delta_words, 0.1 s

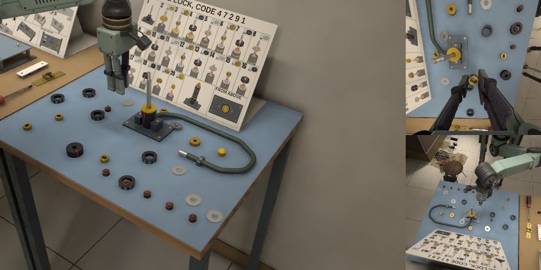R -158 527 869, 0 100 -1, -49 -1 -87, 20. Base. Camera 679, 5 61 79, 100 -8 0

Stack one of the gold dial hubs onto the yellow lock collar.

R right 28 up 35 away 11 ccw 21 close 5 B500500500
